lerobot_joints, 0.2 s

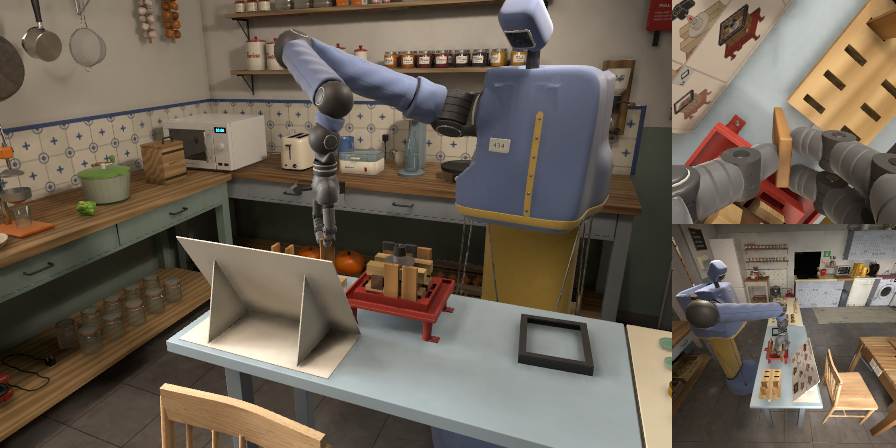R joints 124 45 -125 113 -76 18 -74, 692 -321 1058, -5 -5 -100, -69 -72 7, 4, tips 0 -14 175, 15 12 177, -15 12 177. Torso joints 710. Base. Camera 1665 417 1520, -76 -55 -33, -58 81 -3
{"j1.pos": 123.8, "j2.pos": 44.9, "j3.pos": -125.3, "j4.pos": 113.0, "j5.pos": -76.0, "j6.pos": 18.3, "j7.pos": -74.1, "grip.pos": 2, "thumb_x.pos": 0.0, "thumb_y.pos": -13.9, "thumb_z.pos": 175.2, "index_x.pos": 15.2, "index_y.pos": 12.4, "index_z.pos": 176.9, "middle_x.pos": -15.2, "middle_y.pos": 11.9, "middle_z.pos": 177.2, "t1.pos": 710.5, "forward.pos": 0.0, "left.pos": 0.0, "turn_left.pos": 0.0}

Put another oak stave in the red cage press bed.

{"j1.pos": 122.9, "j2.pos": 39.5, "j3.pos": -123.7, "j4.pos": 110.7, "j5.pos": -74.1, "j6.pos": 21.9, "j7.pos": -53.6, "grip.pos": 0, "thumb_x.pos": 0.0, "thumb_y.pos": 12.5, "thumb_z.pos": 160.8, "index_x.pos": 15.2, "index_y.pos": -8.4, "index_z.pos": 167.0, "middle_x.pos": -15.2, "middle_y.pos": -8.9, "middle_z.pos": 167.4, "t1.pos": 709.6, "forward.pos": 0.1, "left.pos": 0.1, "turn_left.pos": 0.0}
